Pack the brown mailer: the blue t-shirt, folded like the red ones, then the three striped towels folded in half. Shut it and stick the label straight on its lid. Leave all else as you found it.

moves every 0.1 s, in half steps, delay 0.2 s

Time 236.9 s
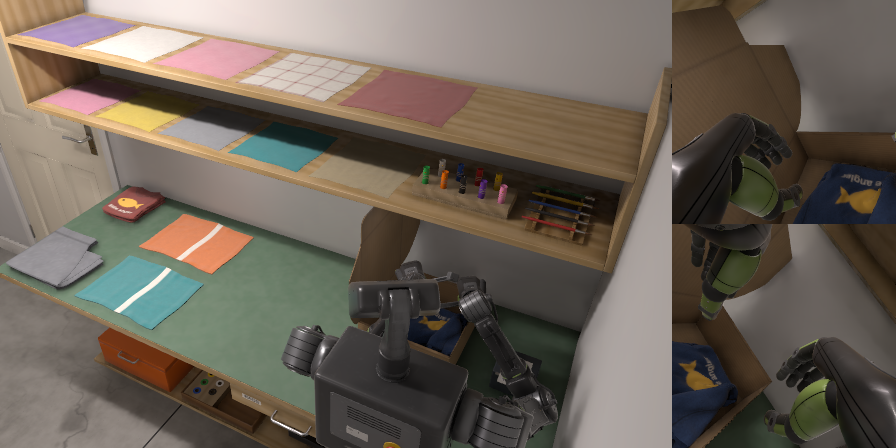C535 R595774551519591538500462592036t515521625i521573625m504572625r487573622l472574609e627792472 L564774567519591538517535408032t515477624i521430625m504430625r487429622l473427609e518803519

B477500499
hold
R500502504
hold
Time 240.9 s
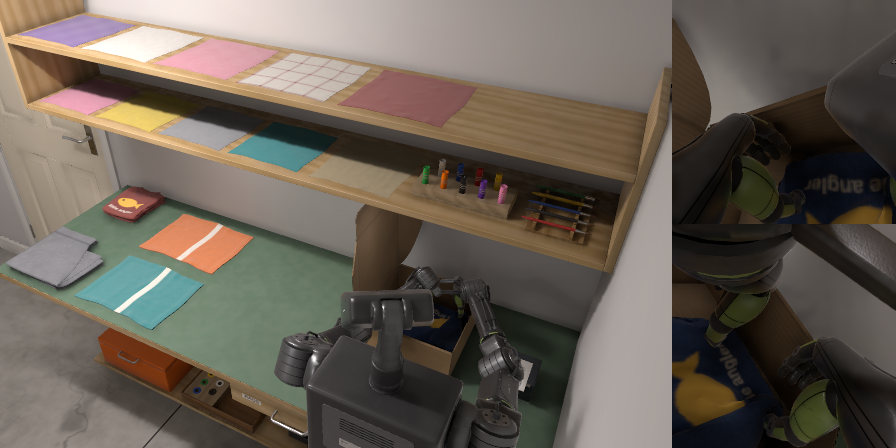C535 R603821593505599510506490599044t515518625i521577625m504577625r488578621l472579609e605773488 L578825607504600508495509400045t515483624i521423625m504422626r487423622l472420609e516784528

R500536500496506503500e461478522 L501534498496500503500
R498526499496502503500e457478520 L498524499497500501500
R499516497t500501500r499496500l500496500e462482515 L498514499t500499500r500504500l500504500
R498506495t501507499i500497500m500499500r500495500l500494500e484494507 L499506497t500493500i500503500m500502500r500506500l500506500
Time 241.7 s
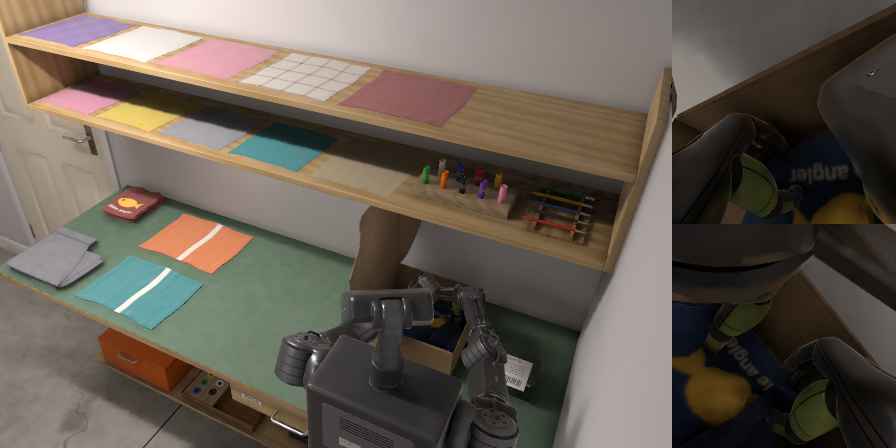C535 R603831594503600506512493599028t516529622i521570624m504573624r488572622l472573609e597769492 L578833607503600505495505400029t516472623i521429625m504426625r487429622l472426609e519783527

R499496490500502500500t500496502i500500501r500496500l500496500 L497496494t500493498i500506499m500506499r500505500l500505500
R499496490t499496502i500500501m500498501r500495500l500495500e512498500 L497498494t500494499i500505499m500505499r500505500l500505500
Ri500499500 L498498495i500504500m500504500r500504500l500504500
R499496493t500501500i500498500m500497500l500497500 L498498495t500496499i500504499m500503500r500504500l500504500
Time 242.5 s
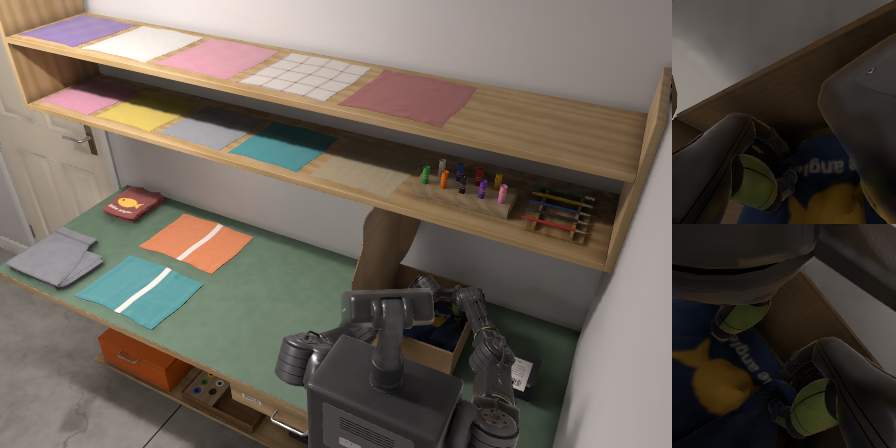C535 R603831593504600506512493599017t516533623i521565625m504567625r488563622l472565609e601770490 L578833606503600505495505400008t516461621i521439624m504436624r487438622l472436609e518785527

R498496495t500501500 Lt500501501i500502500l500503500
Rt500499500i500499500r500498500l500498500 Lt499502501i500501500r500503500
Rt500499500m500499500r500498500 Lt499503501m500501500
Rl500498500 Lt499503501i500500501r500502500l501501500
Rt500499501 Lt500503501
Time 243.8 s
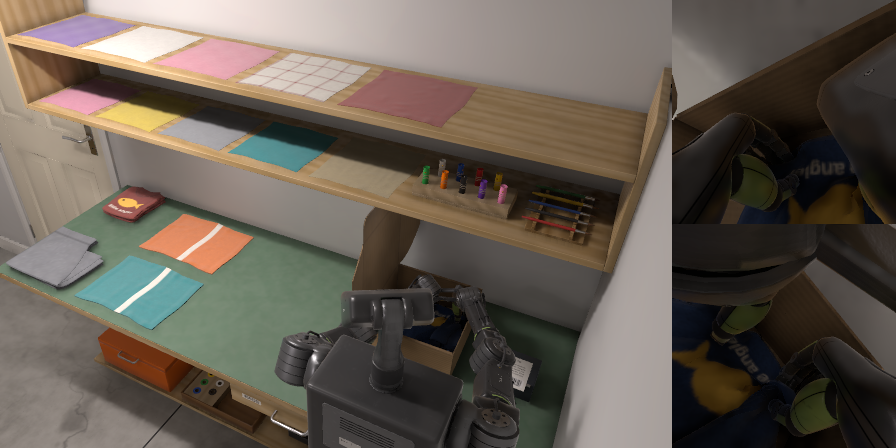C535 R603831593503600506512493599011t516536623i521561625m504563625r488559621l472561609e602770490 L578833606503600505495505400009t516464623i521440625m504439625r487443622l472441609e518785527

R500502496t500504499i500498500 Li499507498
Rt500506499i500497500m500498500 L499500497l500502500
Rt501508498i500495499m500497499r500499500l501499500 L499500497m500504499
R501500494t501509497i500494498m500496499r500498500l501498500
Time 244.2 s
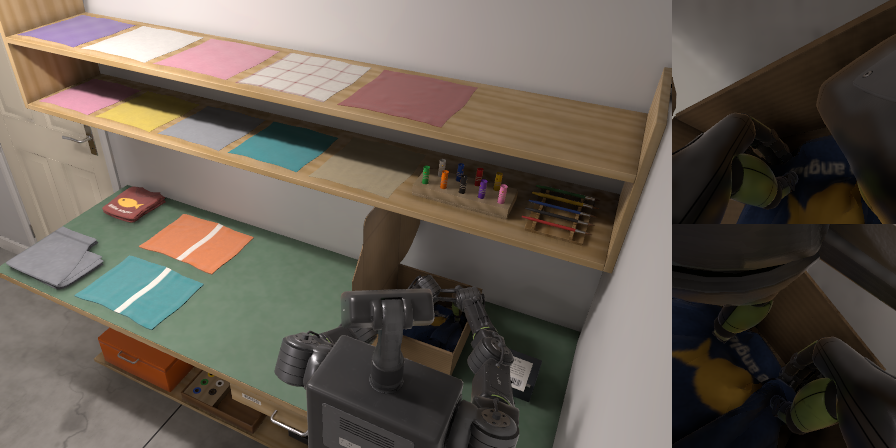C535 R602831593504600506512493599007t516539622i521560624m504562625r488558621l472560609e600770491 L578833606503600505495505400006t516462623i521441625m504440624r487444622l472442609e518785527

Rt501510496i500493498m500496499 Li500508498
Rr500498500l500498500 Lr500501499
Rm500497499
Lt501487495i500508497m501505498r500502500
R501498494m500497499r500499500 L499498497l500501500
R501492494i500493498 L499492497
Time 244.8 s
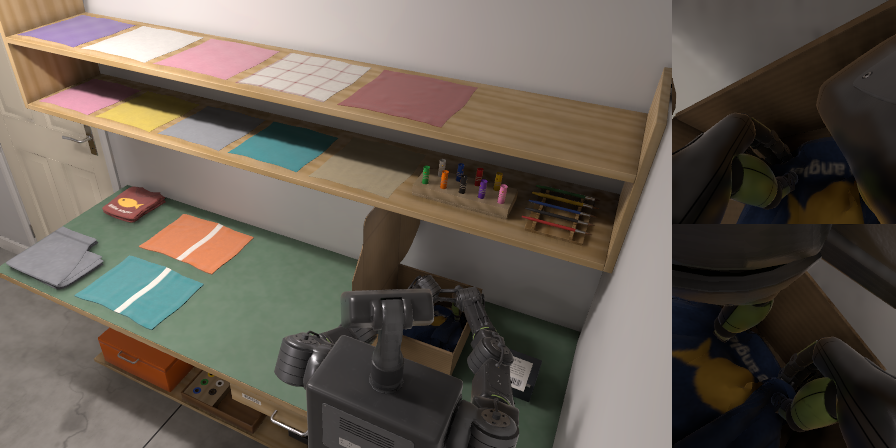C535 R602831593504600506512493599002t516542622i521558625m504559624r488556621l472557609e600770491 L578834606503600505495505400006t516462623i521442625m504440625r487444622l472443609e518785527

R503484495502498501500m500497499e518490496 L499482497501498498500
R505468496503498499500t500507498i500495498r500499500l500499500e532484495 L501466498504498497500e495492509
R506452494505498498500t500505499i499495499m500498500e539482492 L501452498505496498500m500504499e493490512
R503444495505498498500t500501500i499498499m500499500 L503438499506496497500
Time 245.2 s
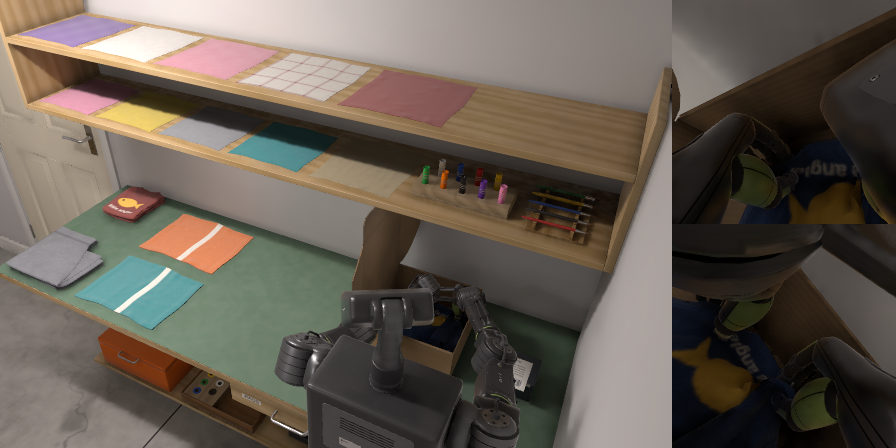C535 R603828593504600507511493599002t516541622i521558625m504558624r488555622l472557609e605768490 L578830606503600506496506400005t516462623i521442625m505441625r487445622l472444609e517785527

R505440496505498498500t500502500r500499500 L503436499506496497500
R504444497504496497500i500497499l500499500 L502442501506496497500
R504452497504498497500 L500452500504496497500
R502468497t500503499 L500466500503498499500
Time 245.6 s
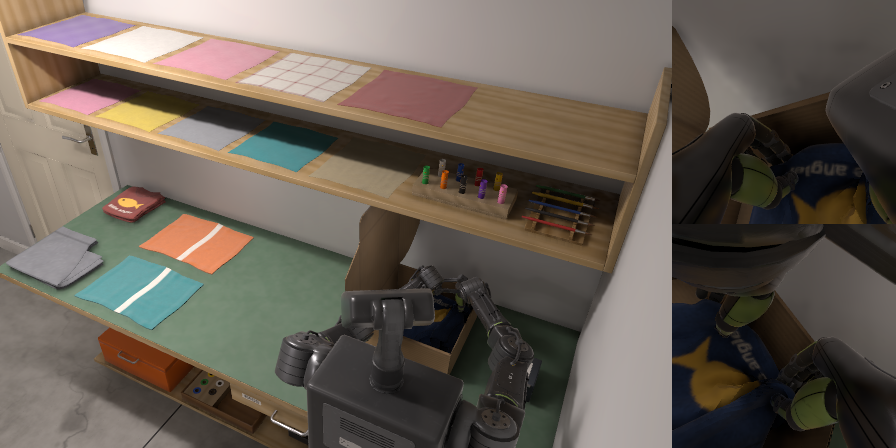C535 R604816593506599511509489599003t516541623i521558625m504558625r488554622l472556609e613764488 L579818607506599511499511401005t516462623i521442625m504441625r487446622l472444609e516783529

R500482496i500496499m500498500r500499500 L500478500
R499490497500498500500 L499490497501500498500
hold
Rt500504499m500498499
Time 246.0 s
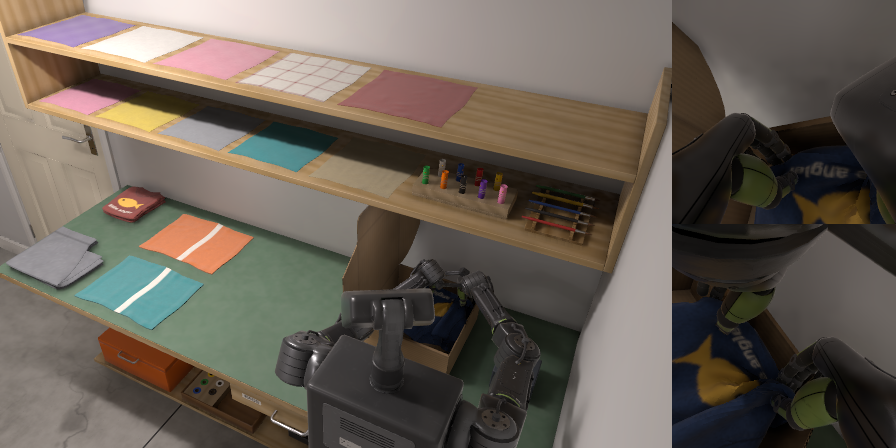C535 R605812593506599512509488599003t516540623i521558625m504558625r488554622l472556609e614762487 L580813607506599512500512401005t516462623i521442625m504441625r487446622l472444609e516782530

Rl500499500
hold
R500494496r500499500 L499496497
R505488496503500499500 L504488497
R513478498504498497500i500496499 L511476497503498499500
R523460499506496497500 L520458497506496497500
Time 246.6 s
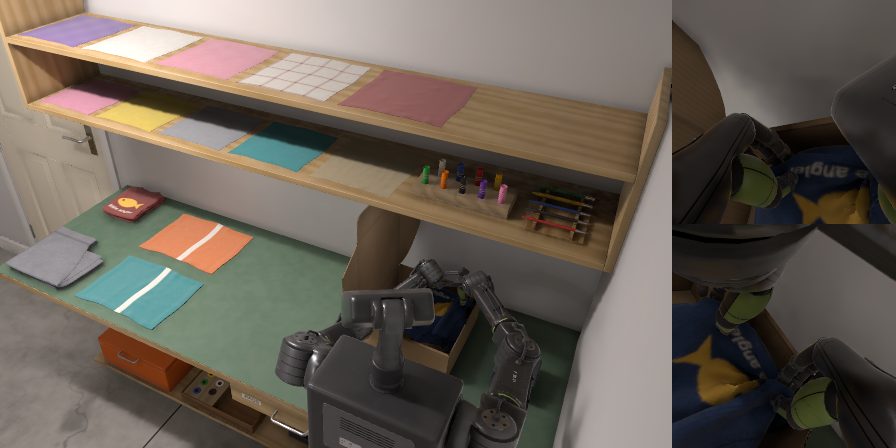C535 R605811593506599512508487599002t516540623i521558625m504558625r488553622l472555609e615762487 L580813607507599512500512401005t516462623i521442625m504441625r487446622l472444609e516782530

R530444500507494495500 L527440497509494496500
R533430498510492494500 L531424497510494494500
R530420499511490492500 L529416498511494492500e517452511
R526414498512492491500 L522412498514496492500e507454516
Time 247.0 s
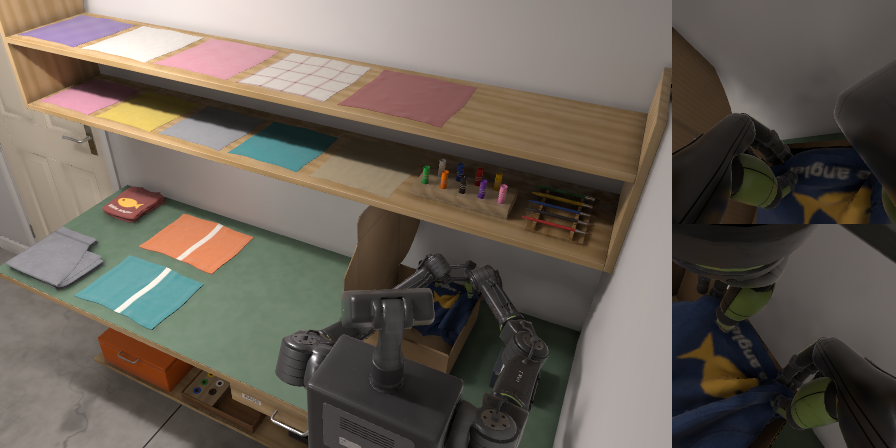C535 R611800594509598518503481598002t516540623i521558625m504558625r488553622l472555609e620758485 L586801608509598518504518402005t516461623i521442625m504441625r487446622l472444609e521777530

R519412499515494490500 L514410499514496492500
R513412498515494490500 L511410497514498492500
R511414497514494492500e517464491 L510410499515498490500e503464511
R508420498512494491500 L506418497514498492500e498460515
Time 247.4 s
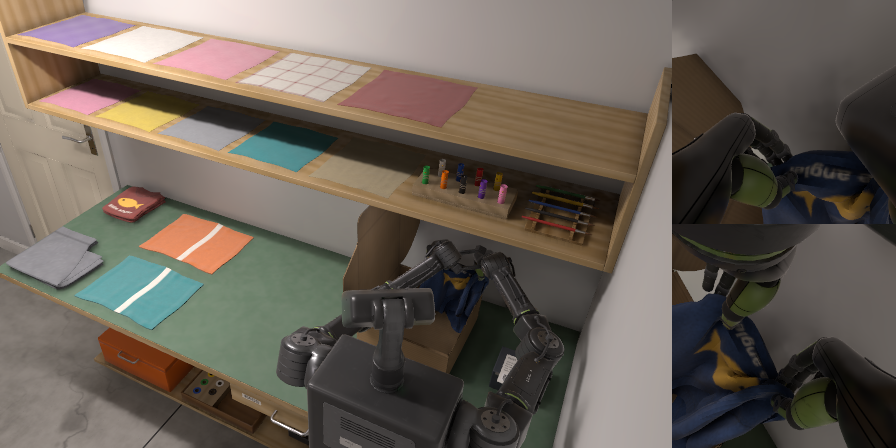C535 R617782595515595529496471596002t516540623i521558625m504558625r488553622l472555609e626752482 L590782608514595529508528404005t516461623i521442625m504441625r487446622l472444609e522769533

R505430496511496492500 L501430498511498492500
R499450497507498495500 L498450499507498495500
R499470497504498497500 L498470499504498497500t501487496
R498486499 L499486497
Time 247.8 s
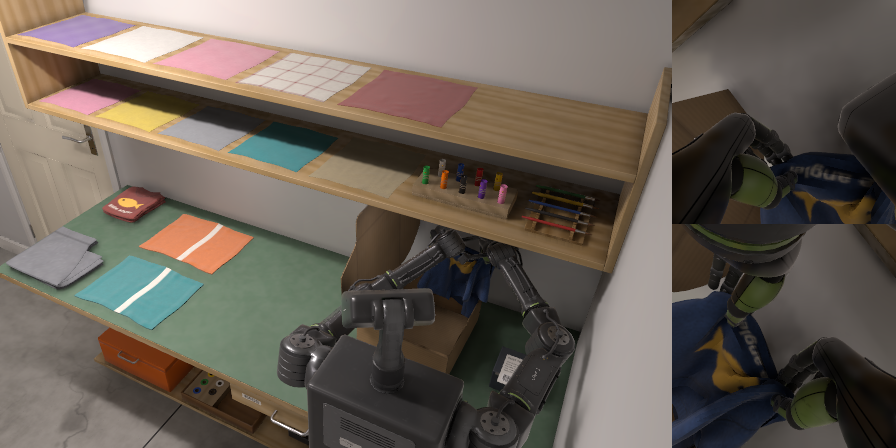C535 R618767595519591537492464593002t516540623i521558625m504558625r488553622l472555609e629745481 L591767608519591537512535407005t516461623i521442625m504441625r487446622l472444609e522762535

R499494497
Li499509497m500505498
Lt501487495r500501499l500501500
hold
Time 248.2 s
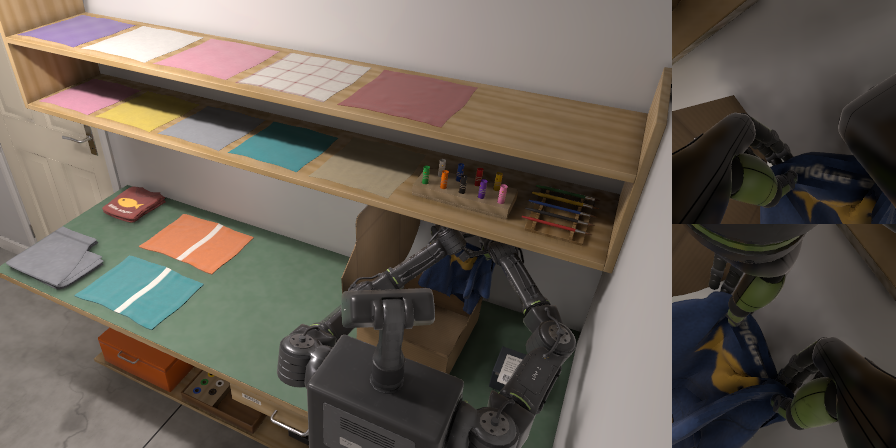C535 R618766595519591537491464593002t516540623i521558625m504558625r488553622l472555609e629745481 L592766608519591537512535407005t516461623i521441625m504441625r487446622l472444609e522762535

hold
L496498500
L494498499
hold
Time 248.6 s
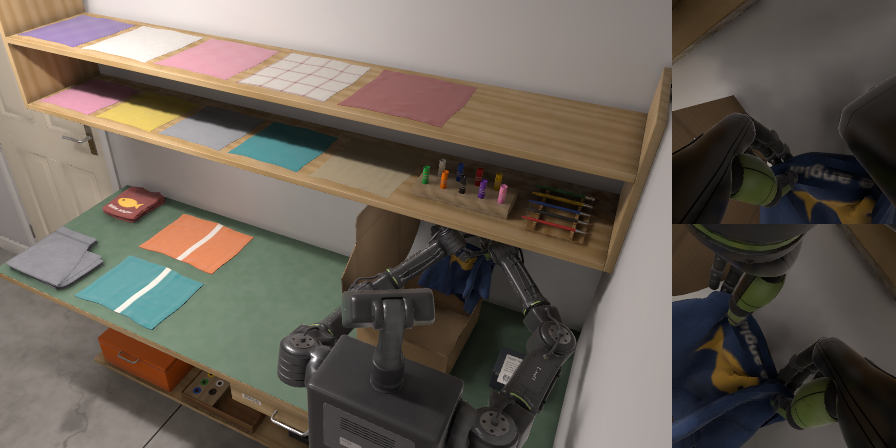C535 R618766595519591537491464593002t516540623i521558625m504558625r488553622l472555609e629745481 L592766609519591537512535407005t516461623i521441625m504441625r487446621l472445609e522762535

hold
hold
hold
hold
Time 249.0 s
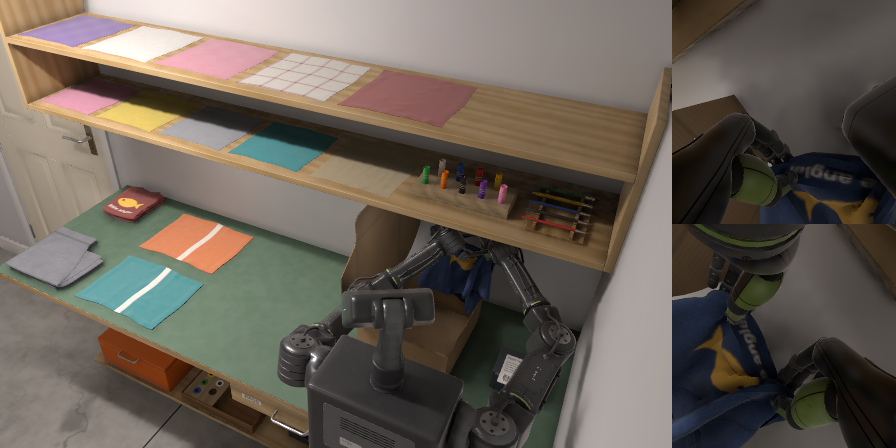C535 R618766595519591537491464593002t516540623i521558625m504558625r488553622l472555609e629745481 L591766609519591537512535407005t516461623i521441625m504441625r487446621l472445609e522762535

hold
hold
hold
hold
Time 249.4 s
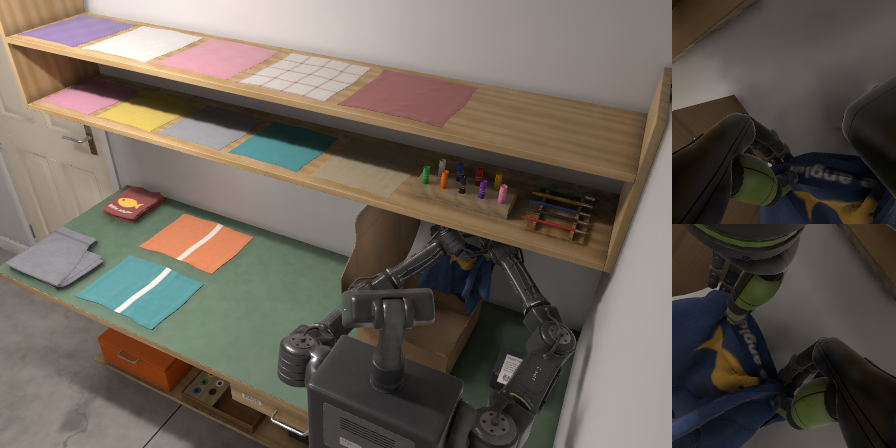C535 R618766595519591537491464593002t516540623i521558625m504558625r488553622l472555609e629745481 L591766609519591537512535407005t516461623i521441625m504441625r487446621l472445609e522762535

hold
hold
B497500500
B487501500
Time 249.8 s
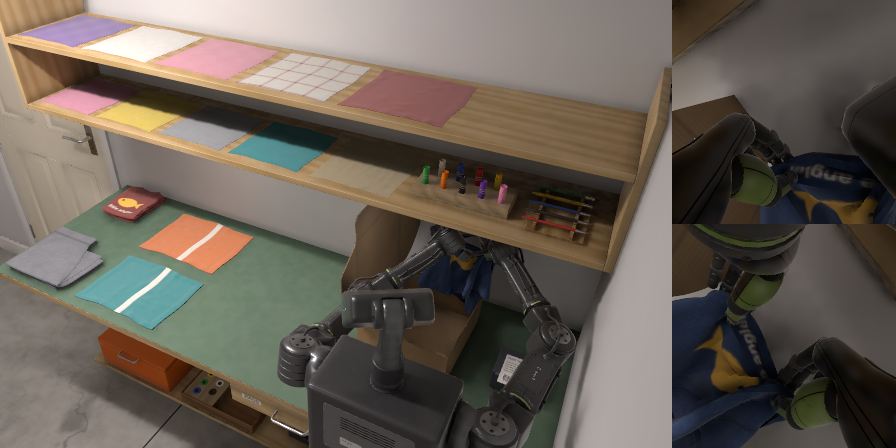C535 R618766595519591537491464593002t516540623i521558625m504558625r488553622l472555609e629745481 L591766609519591537512535407005t516461623i521441625m504441625r487446621l472445609e522762535

B473502500
B459502500
B449502500
B442503499
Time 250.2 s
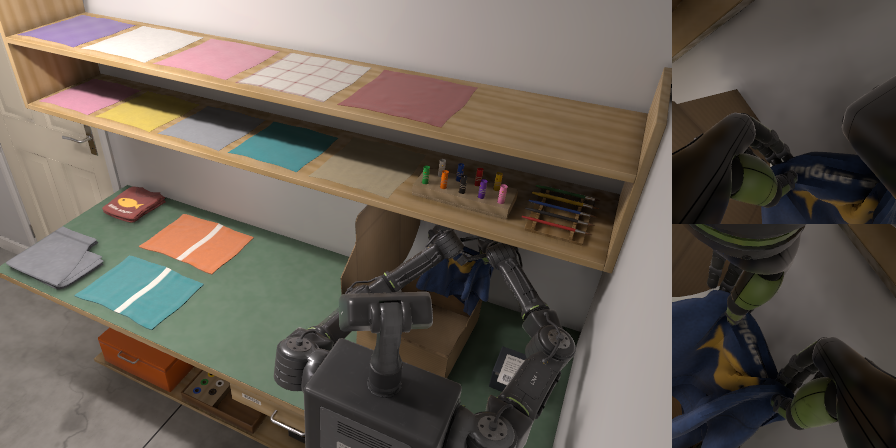C535 R613767587518591537491464593002t516540623i521558625m504558625r488553622l472555609e625745471 L587767601519591537512535407005t516461623i521441625m504441625r487446621l472445609e516762526

B439503499
L501502503500500500500 B440503500
B446503500
B454503500
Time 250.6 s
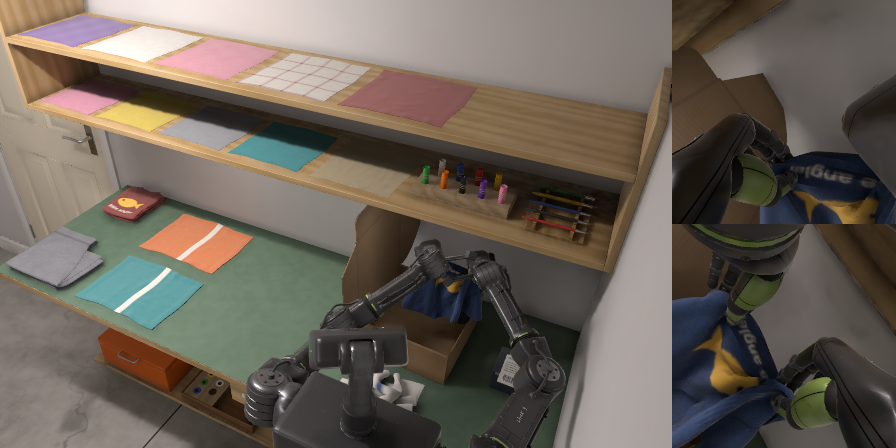C535 R600765563519591538491464593002t516540623i521558625m504558625r488553622l472555609e611745449 L573765576519591537512536407005t516461623i521441625m504441625r487446621l472445609e504762504

B465502500
B478501500
B491500500
hold
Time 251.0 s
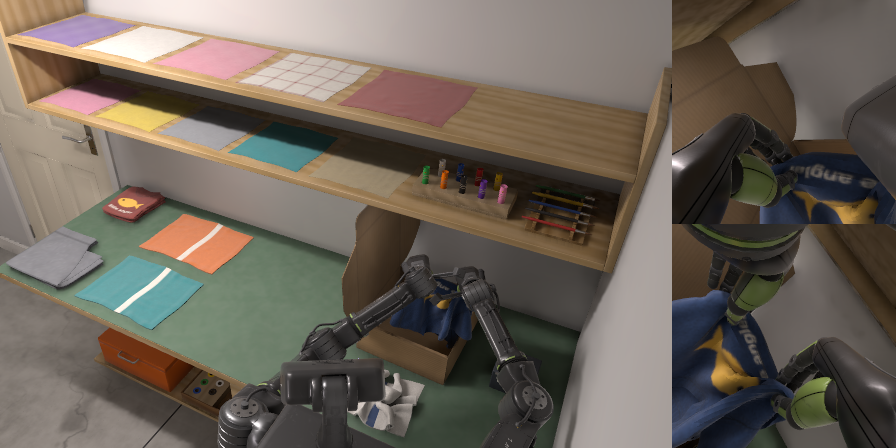C535 R592765549519591537491464593002t516540623i521558625m504558625r488553622l472555609e603745436 L565765563519591538512536407005t516460623i521441625m504441625r487446621l472445609e496762490

hold
hold
hold
hold
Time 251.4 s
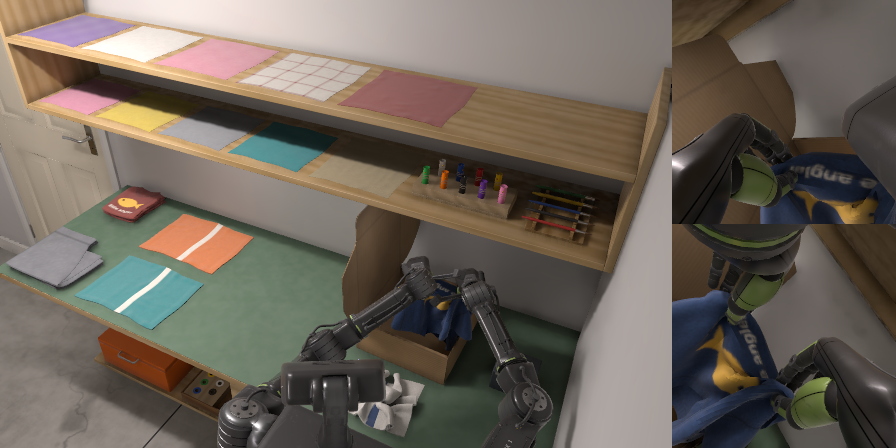C535 R593767550519591537491464593002t516540623i521558625m504558625r488553622l472555609e603745435 L566767564519591537512535407005t516460623i521441625m504441625r487446621l472445609e496762490

hold
hold
hold
hold
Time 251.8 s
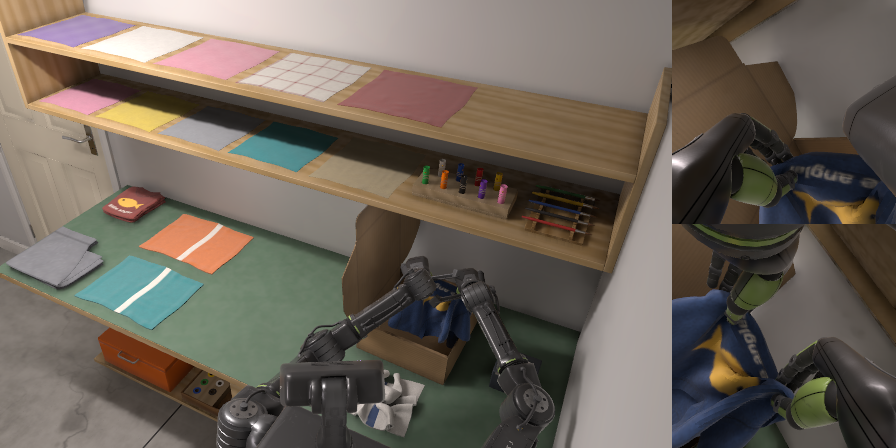C535 R592766549519591537491464593002t516540623i521558625m504558625r488553622l472555609e603745435 L565766563519591537512536407005t516460623i521441625m504441625r487446621l472445609e496762490

hold
Re493516505 Le501498498
R497494496e486532508
Re481542510
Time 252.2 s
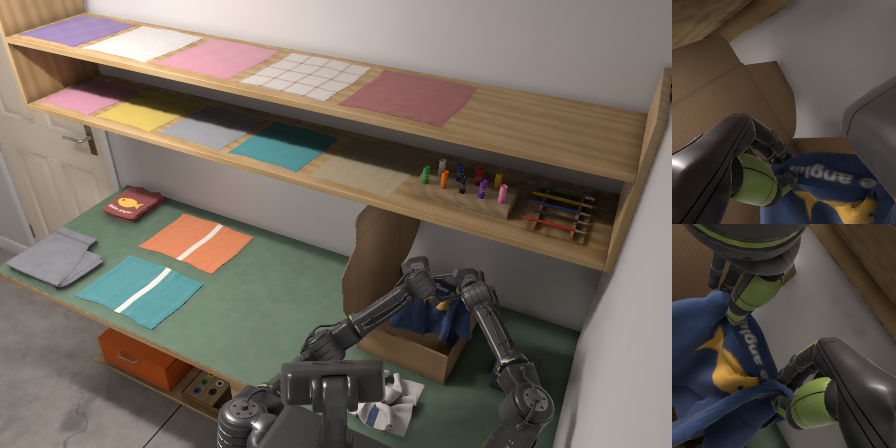C535 R592766549519591537491464593002t516540623i521558625m504558625r488553622l472555609e603746435 L565766563519591537512536407005t516460623i521441625m504441625r487446621l472445609e495762490

Re480536512
Re478534511
Re475534511
Re470536513
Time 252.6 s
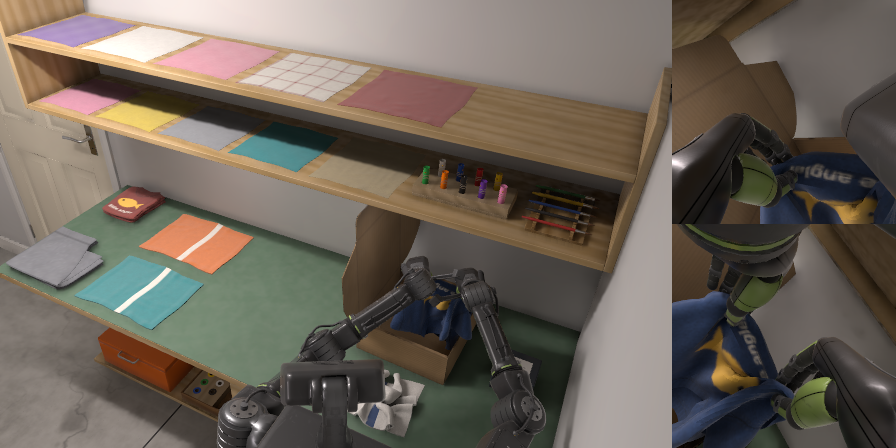C535 R592766550519591537491464593002t516540623i521558625m504558625r488553622l472555609e599754437 L565766563519591537512536407005t516460623i521441625m504441625r487446621l472445609e496762490

R497496496501500498500e470532513
Re468530512
Re467524514
hold
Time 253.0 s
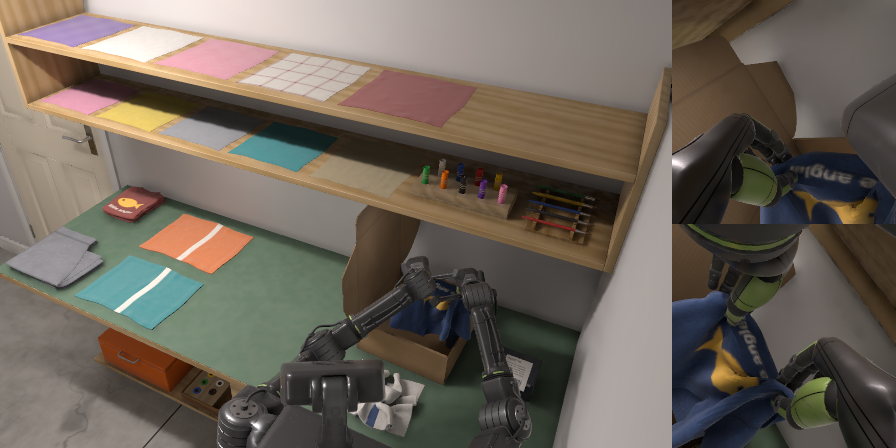C535 R592766549519591537491464593002t516540623i521558625m504558625r488553622l472555609e594762439 L565766563519591537512536407005t516460623i521441625m504441625r487446621l472445609e496762490

hold
hold
R499496497
hold
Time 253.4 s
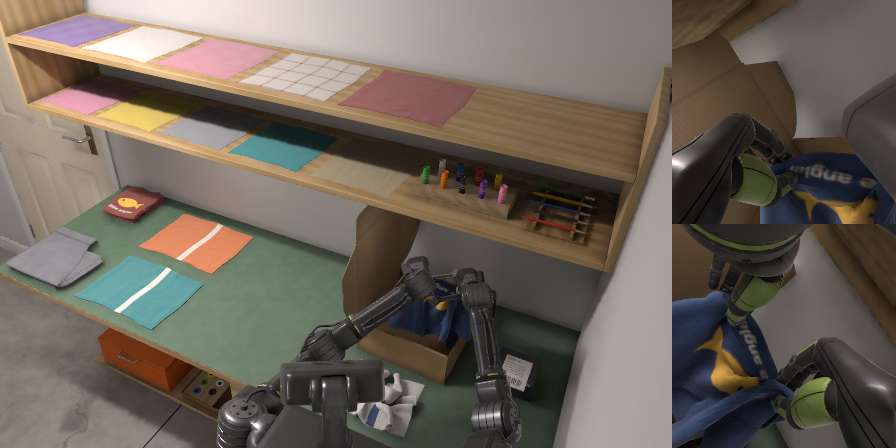C535 R592766549519591537491464593002t516540623i521558625m504558625r488553622l472555609e592763440 L565766563519591537512536407005t516460623i521441625m504441625r487446621l472445609e496762490

hold
hold
hold
hold
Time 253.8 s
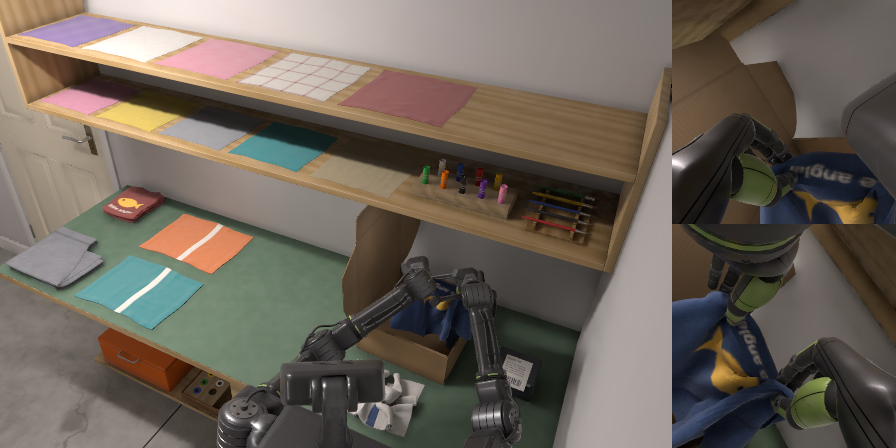C535 R592766549519591537491464593002t516540623i521558625m504558625r488553622l472555609e592763440 L565766563519591537512536407005t516460623i521441625m504441625r487446621l472445609e496762490

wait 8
R494492490 L493492492
R489486483503502499500 L485484485503502499500
R480474470507504499500 L473474474507504499500
R470466458508506498500 L462466461509506500500
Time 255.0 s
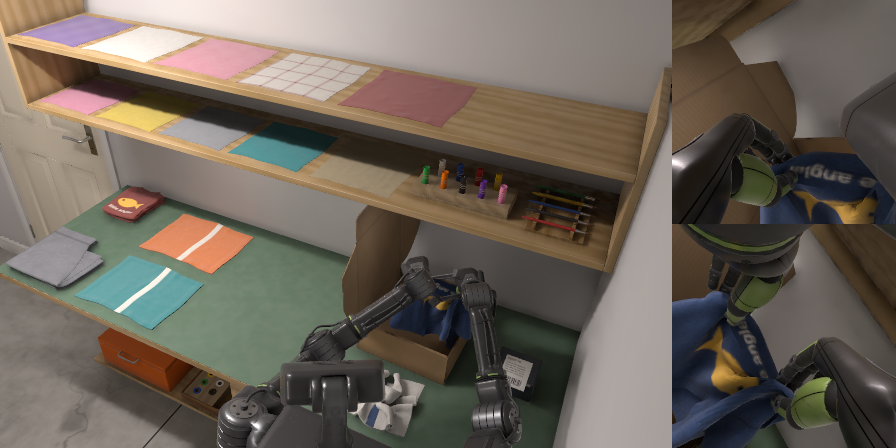C535 R591765549519591538491463593002t516540623i521558625m504558625r488553622l472555609e592764439 L565765562519591538512536407005t516460623i521441625m504441625r487446621l472445609e494763490

R464464446510508499500t500505498m500498499 L454462451510508499500
R458468440510508499500t500507498i499494498m500497499e523518479 L450468445510508499500
R457482437507508499500t500509497e535506474 L448480441509508500500
R458494436506508501500t500510497i499493498m500496499e530508475 L449492440507508504500
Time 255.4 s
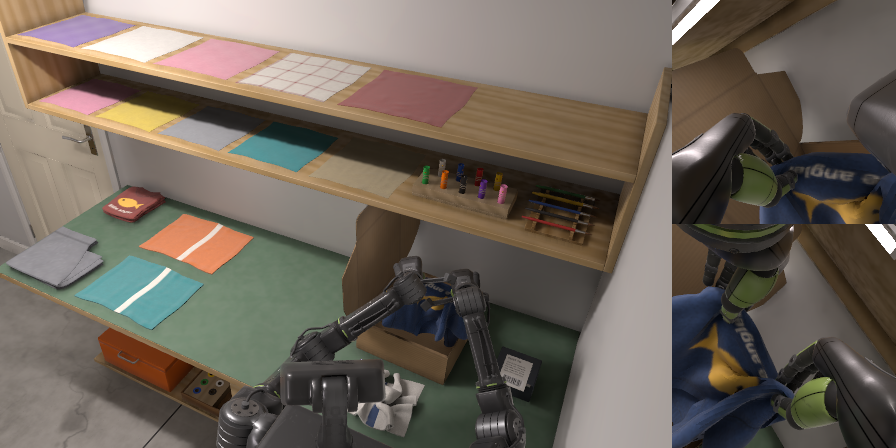C535 R585758539522588543495457590002t516541623i521558625m504558625r488553622l472555609e596770435 L557758554522588543507542410005t516460623i521441625m504441625r487446621l472445609e485769493

R459500434503508504500t501512495i500491497m500496498 L449498440504508505500
R459500434503508504500t501513495i500490497m500495498l500499500 L450500438503508504500e454522504
R457500433503508504500r500499500 L448500437503508504500
R456502432503508504500 L447500434503510506500
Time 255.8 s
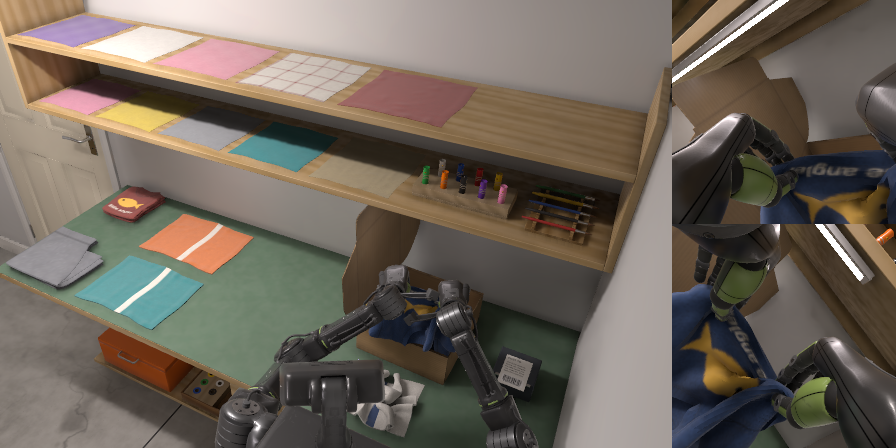C535 R576757526523586546501453588001t516541623i521558625m504558625r488553622l472555609e600774431 L547757541524586546500547412004t517460623i521441625m504441625r487446621l472445609e475776494

R455504429503510504500t501514495 L447502434503510506500
R456506430503510504500 L449504435504508505500
R460506436501508503500m501494498 L453506437503506504500
R467506445502506501500i499489496e501500498 L459506445503506504500e473510499
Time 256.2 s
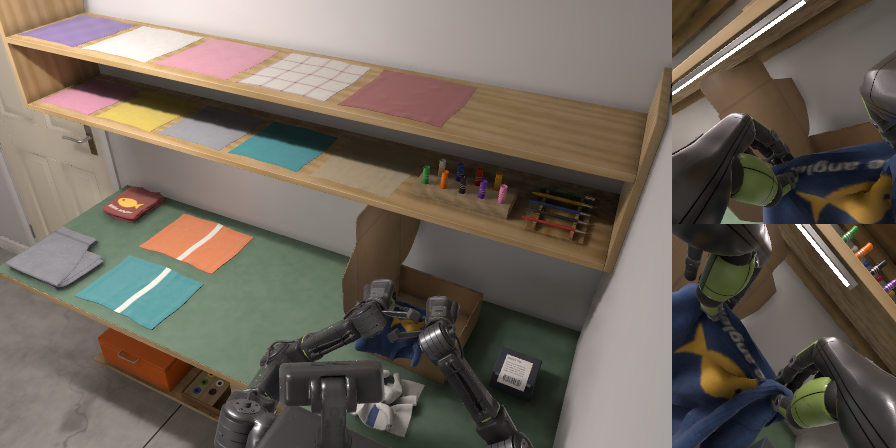C535 R566758511523585547508450586001t516541623i521558626m503558626r488552622l472554609e598779429 L537758526524585546492549413004t517460623i521441625m504441625r487446621l472445609e466780493

R478506461500506500500r500499500l500499500e511488497 L471504461e479504500
R490504474499504502500e510486499 L484502475501502503500
R496500486 L492500489
hold
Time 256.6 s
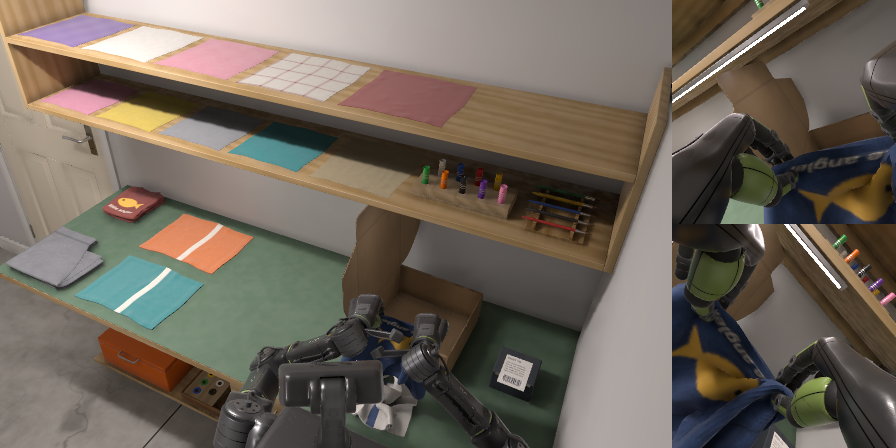C535 R559759501524584548512449585001t516541624i521558626m504558626r488551622l472553609e599778429 L530759516525585547488551415004t518460623i521441625m504441625r487446621l472445609e462782492

hold
hold
B500502500
B500507500
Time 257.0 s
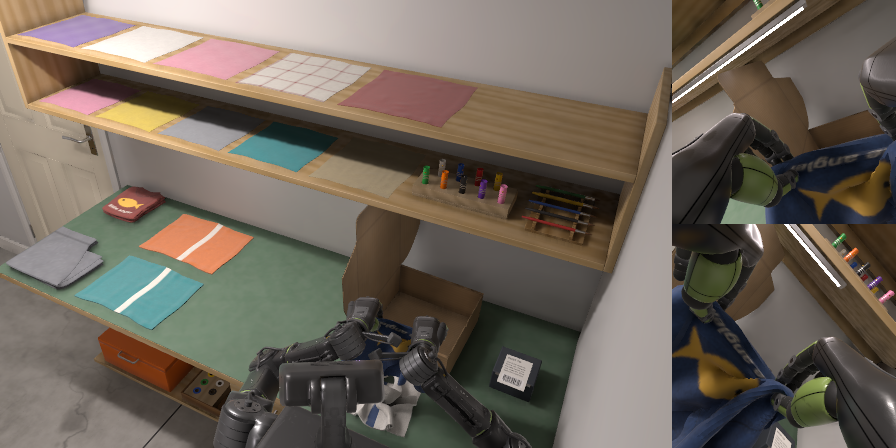C535 R559760500523585547512449585001t516541624i521558626m504558626r488551622l472553609e599778429 L529760515524585547487551415004t518460623i521441625m504441625r487446621l472445609e462782492

B500515500
B500524500
L488498505 B500533500
B500541500
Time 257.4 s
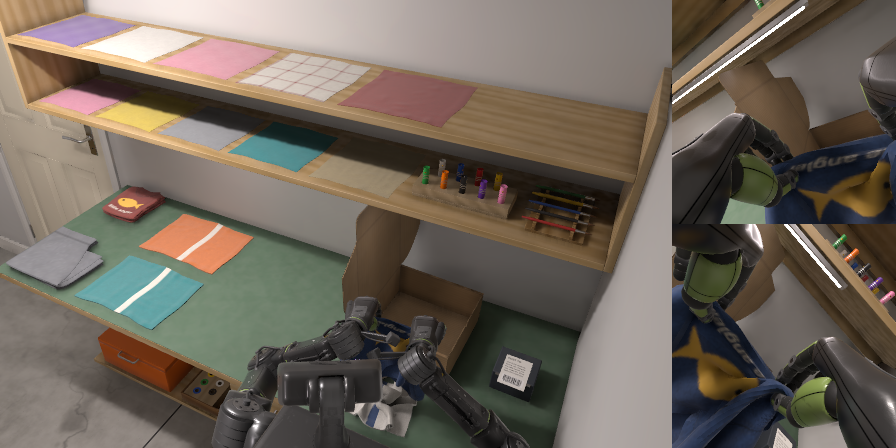C535 R556759501523585548513449585001t516541624i521558626m504558626r488551622l472553609e594778432 L527759517524585547487551415004t518460623i521441625m504441625r487446621l472445609e457782495

B500547500
B499552500
B499556500
B500559500
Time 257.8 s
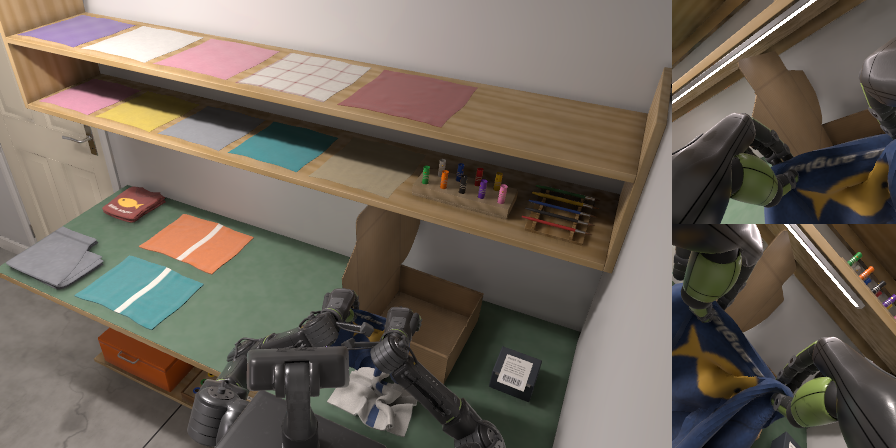C535 R539759510523585547512449585001t516541624i521558626m504558626r488551622l472553609e576778441 L509760526524585547487551415004t518460623i521441625m504441625r487446621l472445609e439782504

B500561500
B500563500
B500563500
B500561500
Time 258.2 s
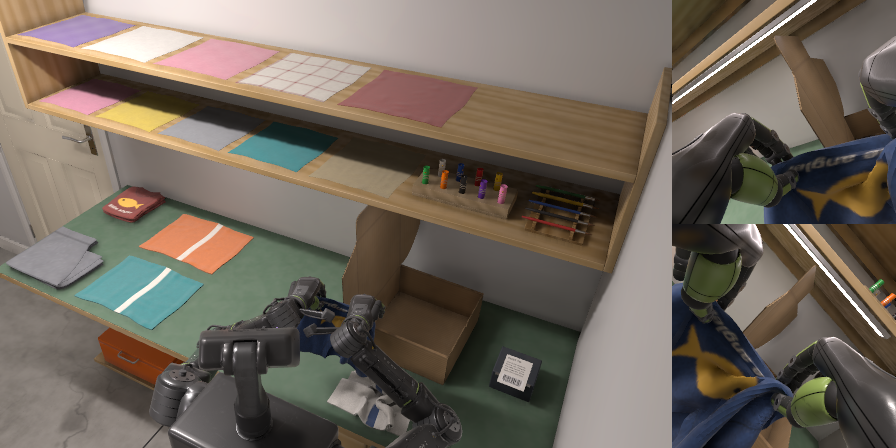C535 R516759522523585547512449585001t516541624i521558626m504558626r488551622l472553609e553778452 L486760537524585547487551415004t518460623i521441625m504441625r487446621l472445609e415782516

B499559500
B499555500
B500549500
B500543501
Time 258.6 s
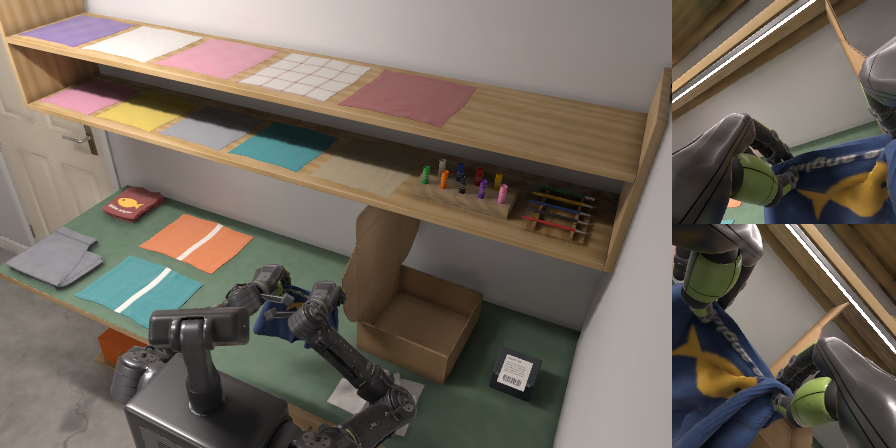C535 R492760534524585547512449585001t516541624i521558626m504558626r488551622l472553609e530778464 L462760549524585547487551415004t518460623i521441625m504441625r487446621l472445609e393782528

B500536500
B500528500
B500520500
B500511500
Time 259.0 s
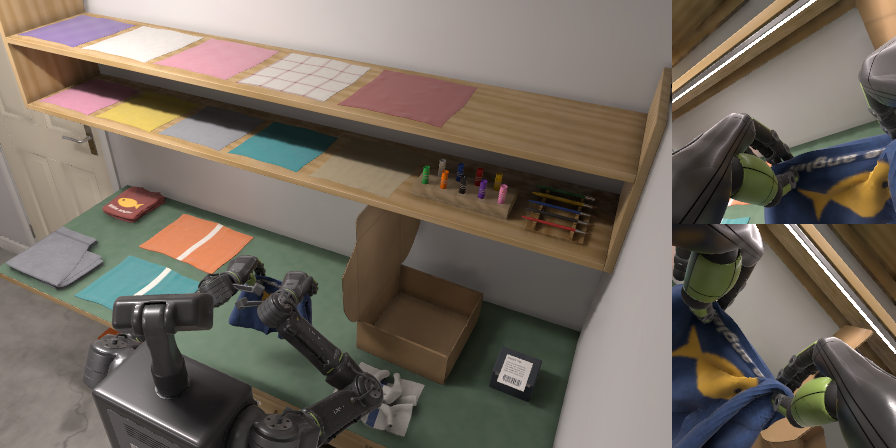C535 R476759542524585547512449585001t516541624i521558626m504558626r488551622l472553609e516778471 L446760558524585547487551415004t518460623i521441625m504441625r487446621l472445609e378782535

B501505500
B507508500
B516518500
B526529500
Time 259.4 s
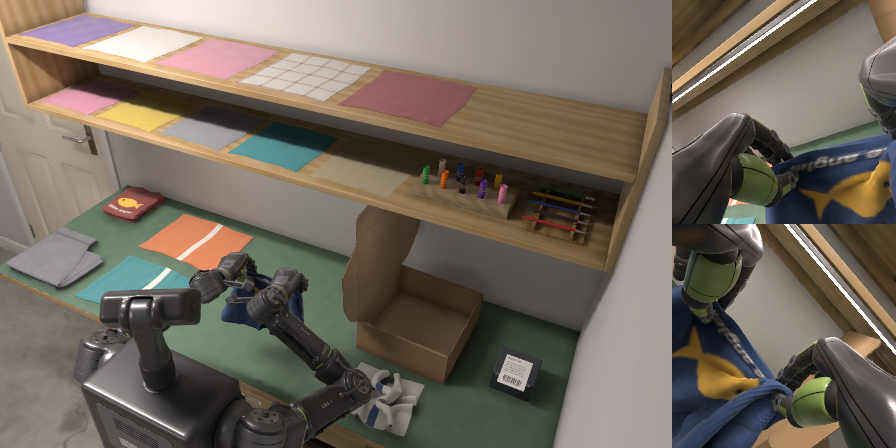C535 R472759544523585548512449585001t516541624i521558626m504558626r488551622l472553609e512778474 L442759559524585547487551415004t518460623i521441625m504441625r487446621l472445609e375782538

B533538500
B538543500
B540545500
B539545500
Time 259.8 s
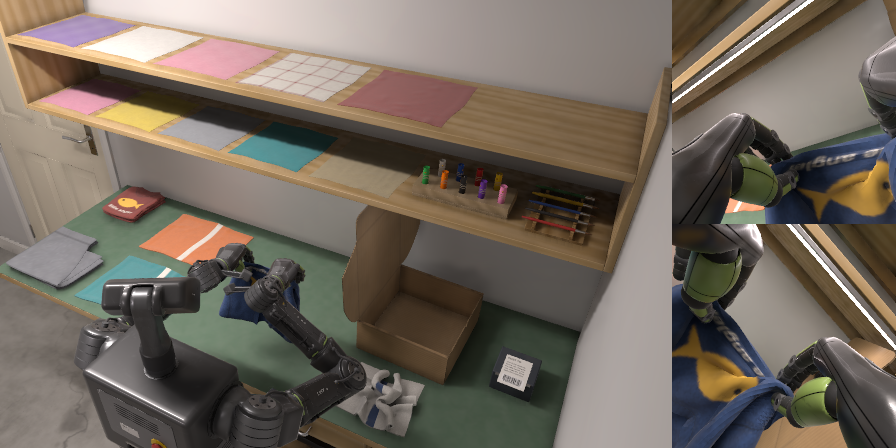C535 R466759561523585547512449585001t516541624i521558626m504558626r488551622l472553609e505778493 L436759576524585547487551415004t518460623i521441625m504441625r487446621l472445609e367782556

B536541500
B530534500
B523526500
B514516500
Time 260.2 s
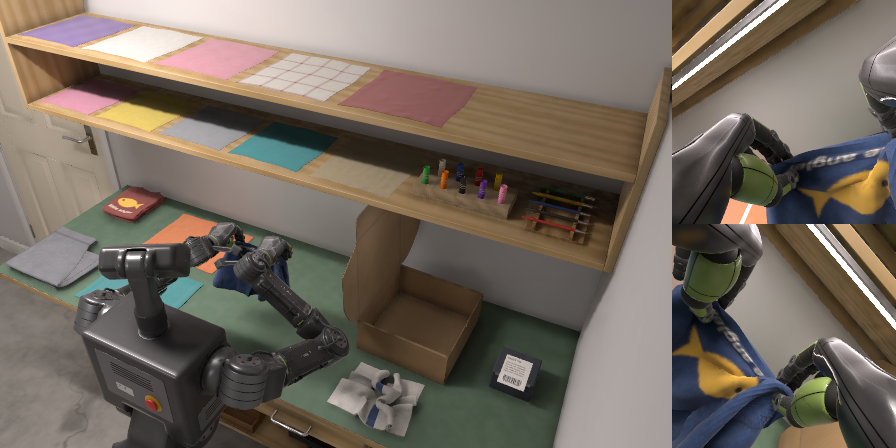C535 R456760585523585547512449585001t516541624i521558626m504558626r488551622l472553609e496778515 L426760600524585547487551415004t518460623i521441625m504441625r487446621l472445609e359782578

hold
hold
R503496490 L503496490 B500500500
R500498500500500500500 L500498500500500500500
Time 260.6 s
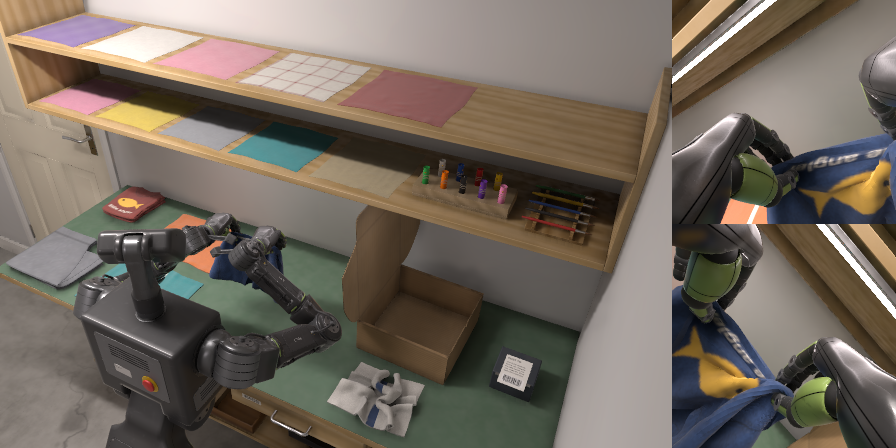C535 R453760592523585547512449585001t516541624i521558626m504558626r488551622l472553609e494778520 L424760607524585547487551415004t518460623i521441625m504441625r487446621l472445609e357782584

L494502510
hold
hold
hold
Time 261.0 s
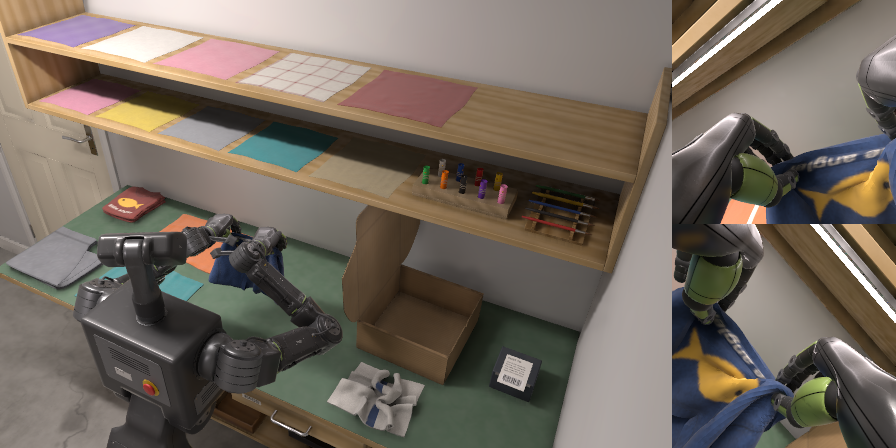C535 R453759591523585548512449585001t516541624i521558626m504558626r488551622l472553609e494778520 L424760606524585547487551415004t518460623i521441625m504441625r487446621l472445609e357782584

hold
R502498497
hold
hold
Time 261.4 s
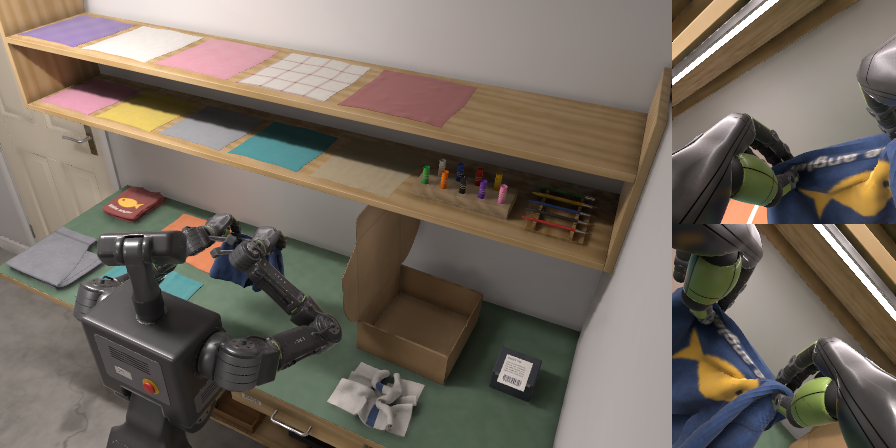C535 R453759591523585548512449585001t516541624i521558626m504558626r488551622l472553609e494778520 L424760606524585547487551415004t518460623i521441625m504441625r487446621l472445609e357782584

hold
hold
hold
hold
